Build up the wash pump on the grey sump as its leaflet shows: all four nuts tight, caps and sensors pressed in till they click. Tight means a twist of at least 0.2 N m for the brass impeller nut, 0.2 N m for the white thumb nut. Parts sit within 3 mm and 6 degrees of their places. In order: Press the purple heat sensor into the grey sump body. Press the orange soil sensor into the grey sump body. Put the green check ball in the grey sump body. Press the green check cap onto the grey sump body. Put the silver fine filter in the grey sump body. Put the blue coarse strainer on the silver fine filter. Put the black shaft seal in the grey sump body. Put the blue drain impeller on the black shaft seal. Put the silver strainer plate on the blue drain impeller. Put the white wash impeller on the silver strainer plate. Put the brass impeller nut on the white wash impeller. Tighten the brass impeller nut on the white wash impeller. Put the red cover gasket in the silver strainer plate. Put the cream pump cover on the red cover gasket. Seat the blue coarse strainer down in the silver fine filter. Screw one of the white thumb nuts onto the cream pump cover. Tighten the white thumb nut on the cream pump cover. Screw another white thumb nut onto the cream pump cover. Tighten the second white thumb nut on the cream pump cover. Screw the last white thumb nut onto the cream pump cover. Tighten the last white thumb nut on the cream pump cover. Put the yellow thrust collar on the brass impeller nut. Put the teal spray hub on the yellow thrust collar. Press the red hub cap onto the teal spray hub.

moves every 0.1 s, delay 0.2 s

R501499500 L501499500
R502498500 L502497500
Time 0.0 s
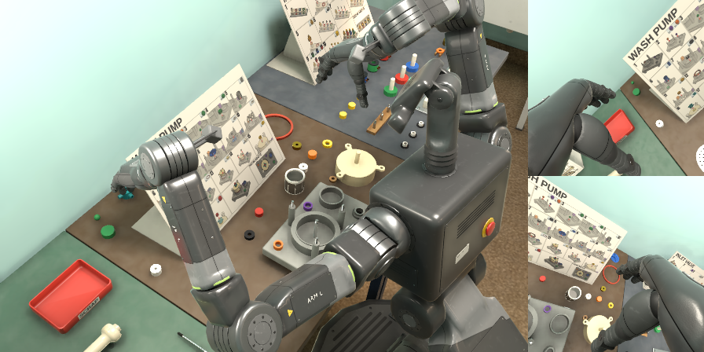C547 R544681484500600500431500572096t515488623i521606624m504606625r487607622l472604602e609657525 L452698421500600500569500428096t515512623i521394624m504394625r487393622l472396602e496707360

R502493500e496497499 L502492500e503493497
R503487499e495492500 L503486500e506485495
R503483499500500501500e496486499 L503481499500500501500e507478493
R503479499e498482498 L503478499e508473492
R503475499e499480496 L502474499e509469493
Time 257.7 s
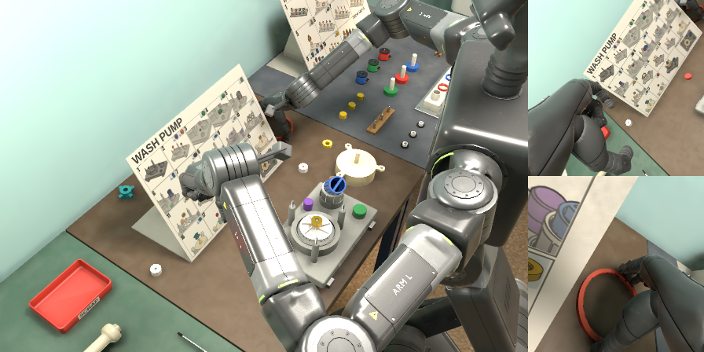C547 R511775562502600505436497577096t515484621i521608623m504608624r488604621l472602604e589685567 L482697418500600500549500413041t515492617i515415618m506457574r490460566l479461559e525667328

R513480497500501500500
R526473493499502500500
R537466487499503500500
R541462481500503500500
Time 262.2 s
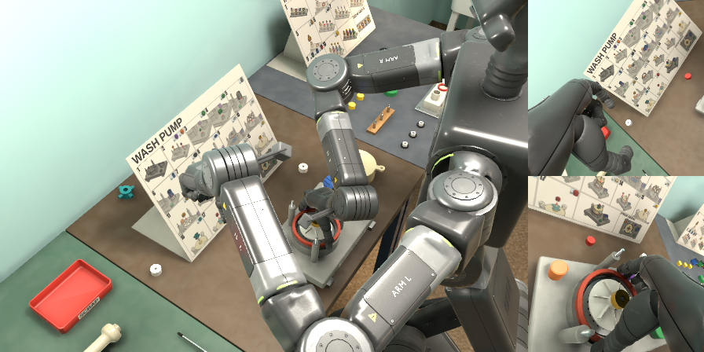C547 R534757454499600504458496591096t515484621i521608623m504608624r488604621l472602604e541690503 L482697417500600500549500413041t515492617i515415618m506457574r490460566l479461559e524667328

R501503500
R501502500
R501501501
hold
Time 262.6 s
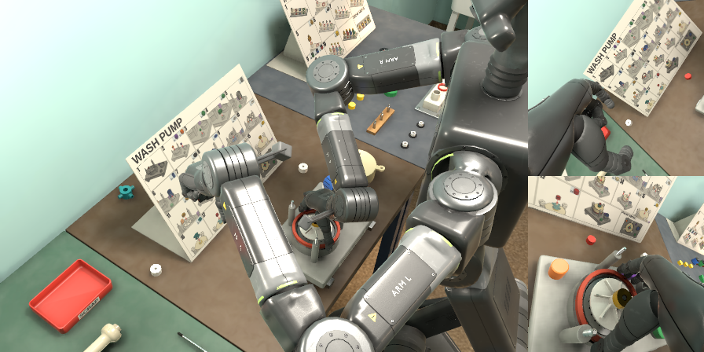C547 R534758453499600504458496591096t515484621i521608623m504608624r488604621l472602604e541691502 L482697417500600500549500413041t515492617i515415618m506457574r490460566l479461559e524667328

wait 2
Ri500499500
Rt499500500i500501500
Rt500499499m500501499r500501500l500501499
Rt500498499i500503499m500502499r500502500l500502499
Rt500498498i500505497m500503498r500503500l500503498
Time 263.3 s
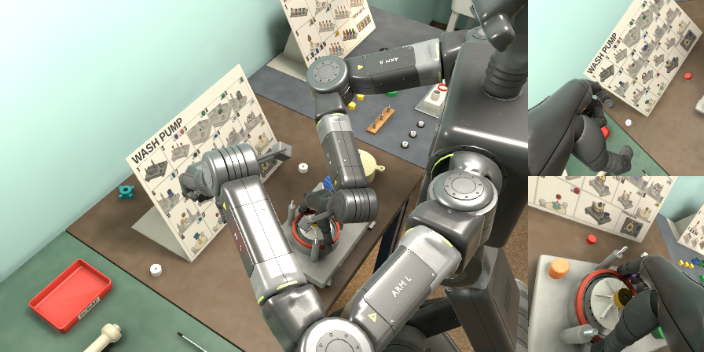C547 R534758454499600504458496591096t515483620i521608623m504609623r488604621l472602603e541691502 L482697417500600500549500413041t515492617i515415618m506457574r490460566l479461559e524667328

Rt500497498m500504498r500503500l500503498
Rt500498499i500506496m500504498r500507497l501504497
Ri500505497r500508496
R501496501i500505496
R501490501i500504497l499504497
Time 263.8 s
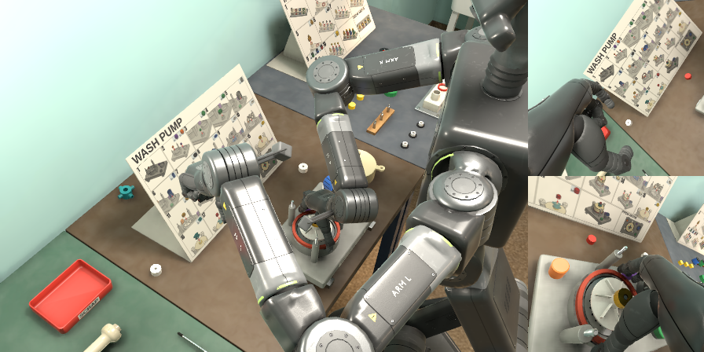C547 R534758453499600504458496591096t515480618i521610622m504613621r488610620l473604602e541691502 L482697417500600500549500413041t515492617i515415618m506457574r490460566l479461559e524667328

R501481501i500502498e495484499
R501471500e492472496
R499461504500496500500e491461503
R495454512500489500500
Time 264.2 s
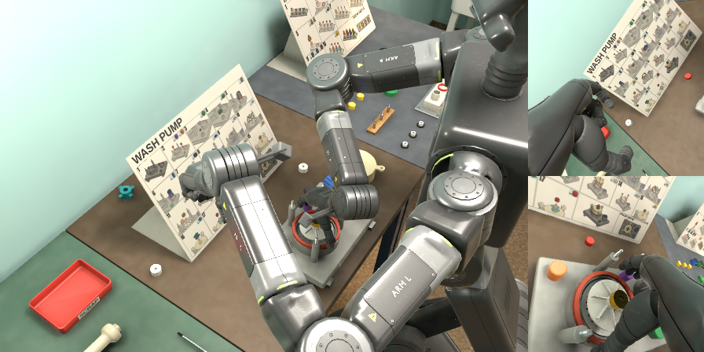C547 R534753454499600504458496591096t515480618i521614619m504614621r488615617l473605601e540685502 L482697417500600500549500413041t515492617i515415618m506457574r490460566l479461559e524667328

R495462515500488500500
R497479509500493500500l500504497
hold
hold
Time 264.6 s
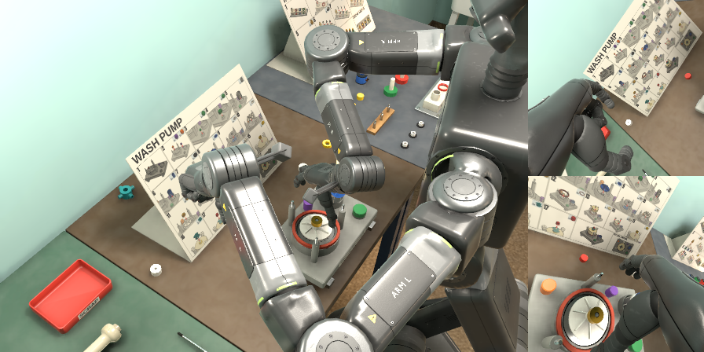C547 R532738457498600504447496585096t515480618i521614619m504614621r488615617l473606601e538672509 L482697417500600500549500413041t515492617i515415618m506457574r490460566l479461559e524668328

R501500500
hold
Rl499504498
R502500502
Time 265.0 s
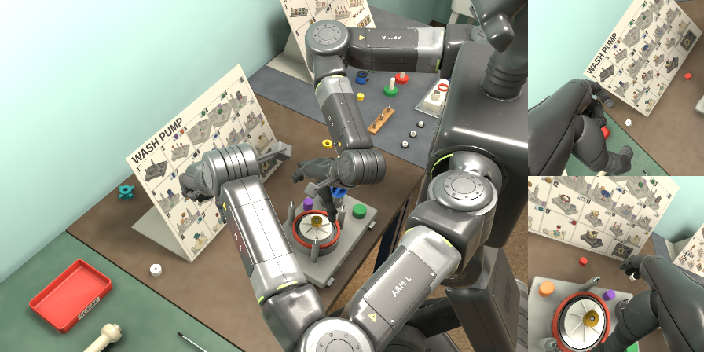C547 R532738457498600504447496585096t515480618i521614619m504614621r488615617l474606601e538673508 L481697417500600500549500413041t515492617i515415618m506457574r490460566l479461559e524668328

Rl499504497
Rl499503498
hold
hold
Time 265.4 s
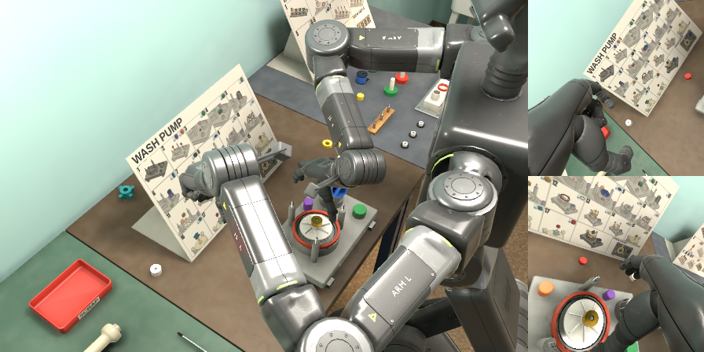C547 R532738458498600504447496585096t515480618i521614619m504614621r488615617l472611597e538673509 L482697418500600500549500413041t515492617i515415618m506457574r490460566l479461559e524668328

Ri500499500
Rt500501502i501497502m500499501r500492502l500499501
Rt500504503i502495503m501496502r500459500l501478510
Rt500508504i502493504m502494503r501431475l505445504
Ri502494503m502494503r502441454l507432475
Rr501470453l505454453
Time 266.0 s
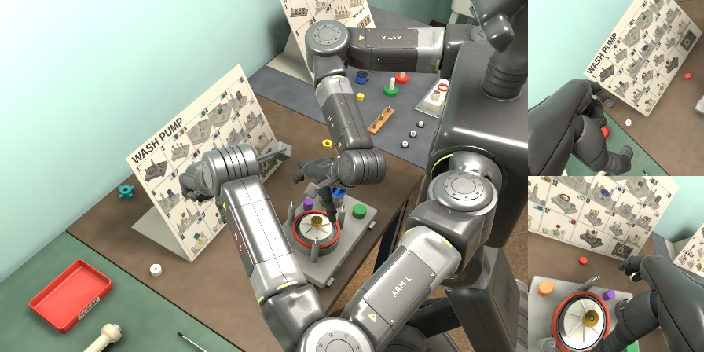C547 R532738458498600504447496585096t515482621i522611622m505612622r488586620l473598605e538673509 L482697417500600500549500413041t515492617i515415618m506457574r490460566l479461559e524668328

Rl502483463
Rm500499501r501499493l500499483
Rr501500498
Rr500500498l501500498
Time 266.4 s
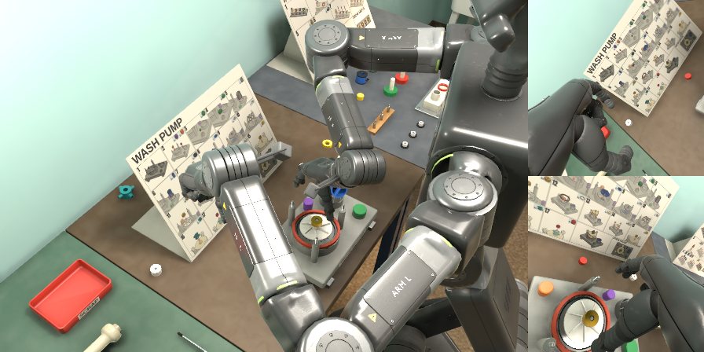C547 R532738458498600504447496585096t515488623i524606624m506607625r489540569l478539563e538673509 L482697417500600500549500413041t515492617i515415618m506457574r490460566l479461559e524668328

R499499504500497500500t500509501i500492501m500496500r500500497l501501498
R494501515499488500500t500514501i500486501m500490500e505499522
R487503528499478500500t500516501i500485501m500488500e511494542
R482505540499469500500t500513500i500488500m500488500e519483559
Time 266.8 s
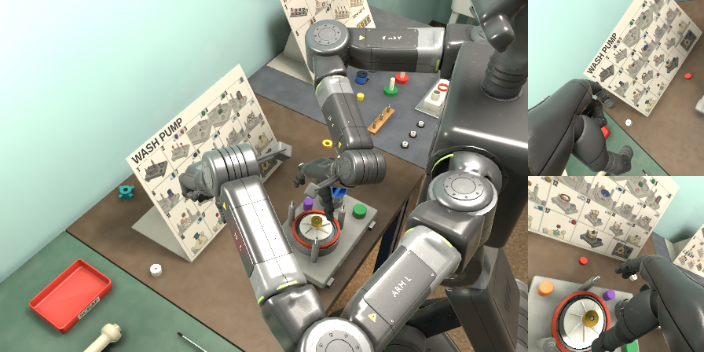C547 R532738458498600504444496583094t515493624i524600625m506604625r490540567l479539560e539672512 L482697417500600500549500413041t515492617i515415618m506457574r490460566l479461559e524668328

R478505546499463500500t500514500i500488500m500488500e527470564
R478505549499460500500t500514500i500488500m500488500e538468570
R483505550500460500500t500513500i500488500m500488500e548473569
R493504551500460500500t500510500i500488500m500488500e559476568
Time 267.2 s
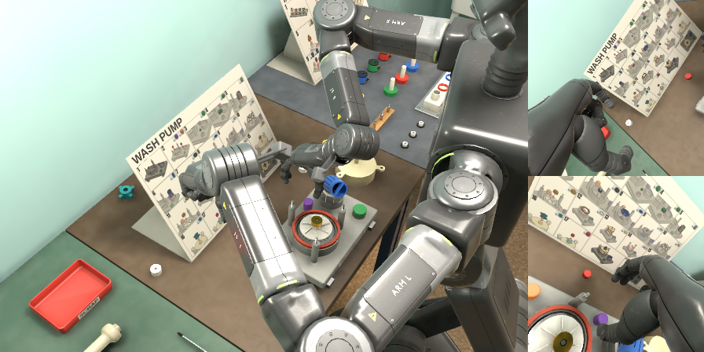C547 R523740474498600502414497551059t515511624i524583625m506588625r490540566l479539559e550663537 L481697418500600500549500413041t515492617i515415618m506457574r490460566l479461559e524668328

R507506549499459500500t500503500i500495500m500488500e571492564
R524506543499459500500t500501500i500496500m500495500e582508560
R538505536499460500500t500502500m500495500e588516550
R545505529500461499500t500501500m500499500e578506534
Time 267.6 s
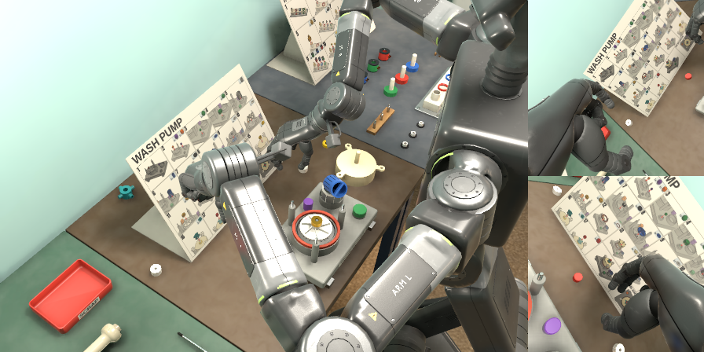C547 R522743494498600501400498497036t515522624i524571625m506573625r490540566l479539559e576659563 L481697417500600500549500413041t515492617i515415618m506457574r490460566l479461559e525667328

R545504522499463499500t500501500m500497500
R536502515499470500500t500502500i500498500
R526501511499478500500t501508499i499496499m500496499r500500498l500500499
R520502510500483499500t500502500i500499500m500498500r500500499l500499500e515487501
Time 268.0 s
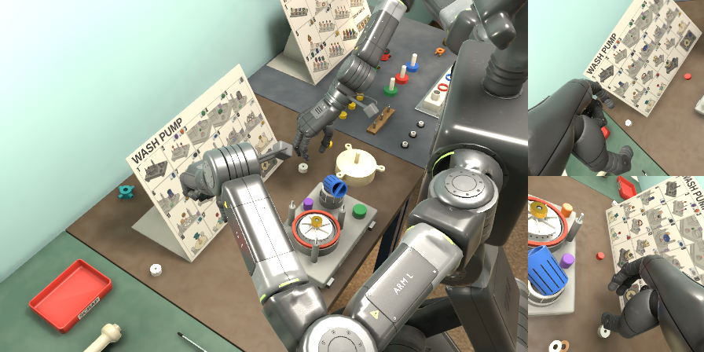C547 R539745505499600499416499446032t515523624i524569625m506570625r490540566l479539559e602656573 L482697418500600500549500413041t515492617i515415618m506457574r490460566l479461559e525667328

R519502510501484499500t500499500i500502500m500501500r500500501e520499503
R521502510501484499500r500500501l500500501e526507505
R523502510501482499500e525507504
R523502510500481499500e526512503
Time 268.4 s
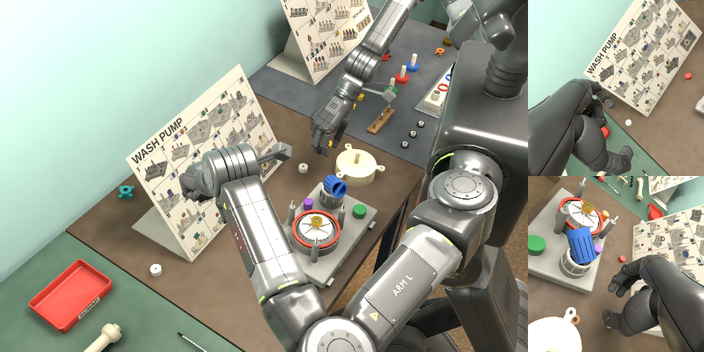C547 R548746508499600499431499427028t515525624i524569625m506569625r490540566l479539559e610655574 L482697417500600500549500413041t515492617i515415618m506457574r490460566l479461559e525667328

R524502510500480500500e528514502
R525502510500479500500e528517501
R528504511500477500500e528518500
R527506511500478499500e521516500
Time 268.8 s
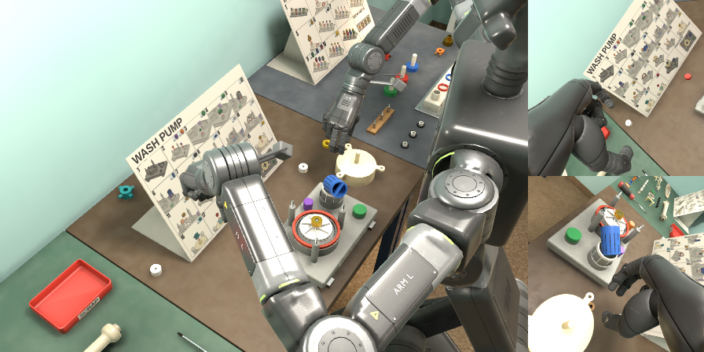C547 R557747513499600500452499412031t515524624i524570625m506570625r490540566l479539560e621660575 L482697418500600500549500413041t515492617i515415618m506457574r490460566l479461559e525667328

R520511509500484500500e511512500
R510510505500492500500e503508500 Le501501500
R504506502
hold
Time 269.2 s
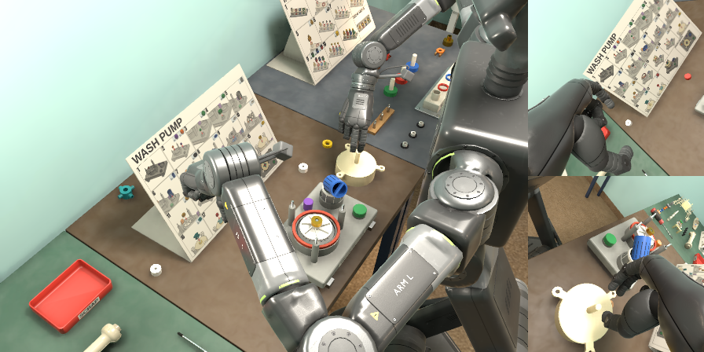C547 R567750517499600499476499403031t515524624i524570625m506570625r490540566l479539560e628665575 L482697418500600500549500413041t515492617i515415618m506457574r490460566l479461559e525668328

hold
hold
hold
hold
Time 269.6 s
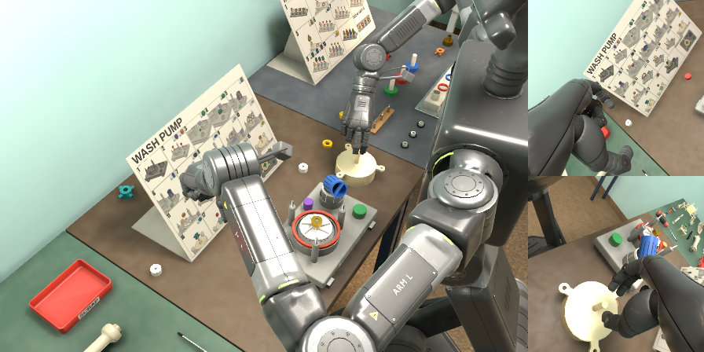C547 R567751517500600499477499403031t515524624i524570625m506570625r490540566l479539560e628666575 L482697418500600500549500413041t515492617i515415618m506457574r490460566l479461559e525668328

R499499498
hold
R499499499500499500500
hold
hold
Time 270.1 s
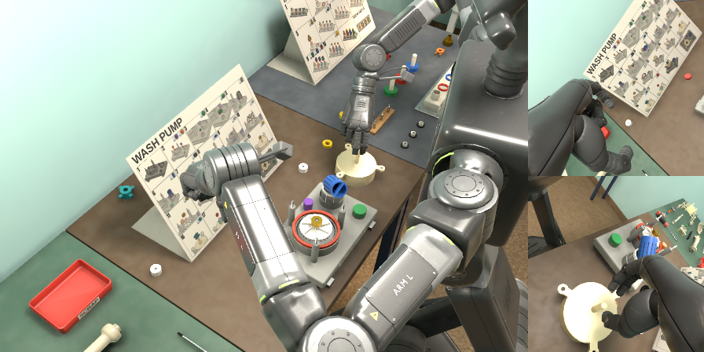C547 R567751516500600499477499403031t515524624i524570625m506570625r490540566l479539560e627665575 L482697418500600500549500413041t515492617i515415618m506457574r490460566l479461559e524668328

R501509501501501500500t500502500i500498500m500498500
R501517501i500499500m500499500e495507500
R501522501t500506499i500497499m500497499r500500499l500500499e494511500
R500520501t500499500i500499500m500499500r499500500l501500500e494511500
